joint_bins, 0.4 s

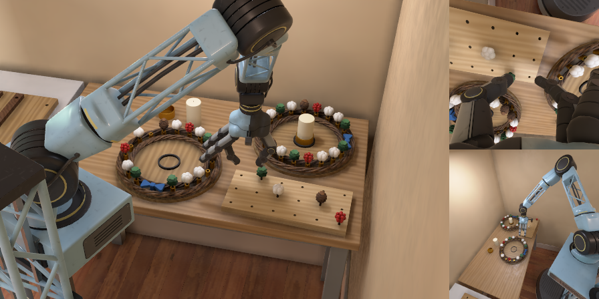R joints 45 53 44 113 -59 40 -81, 648 -110 122, 0 0 -100, -47 88 0, 43, tips 0 -34 176, 30 124 157, 0 32 178, -30 125 157. Torso joints 622. Base. Camera -499 -821 1271, 63 44 -64, 57 -82 1

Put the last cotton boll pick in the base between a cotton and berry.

149 135 129 115 131 135 99 73 128 128 128 128 128 128 128 128 128 128 128 128 129 128 128 128
